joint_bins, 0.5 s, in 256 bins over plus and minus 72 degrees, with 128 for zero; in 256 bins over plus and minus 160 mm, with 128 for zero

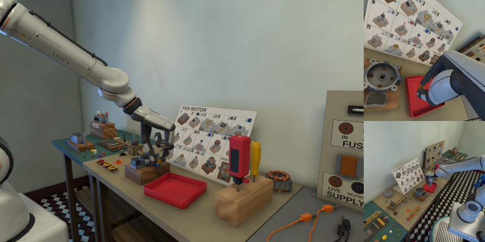R joints 14 -13 136 -42 29 42, 494 -147 113, 1 -1 -100, 80 -60 2, 2, tips 22 49 177, 23 82 179, 9 63 94, -15 59 84, -31 58 76. Torso joints 399. Base. Camera -56 -627 366, 81 56 -17, 57 -82 -1

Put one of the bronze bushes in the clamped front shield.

94 145 109 96 171 182 0 128 128 128 128 128 128 128 128 128 128 128 128 128 128 128 128 128 128 128
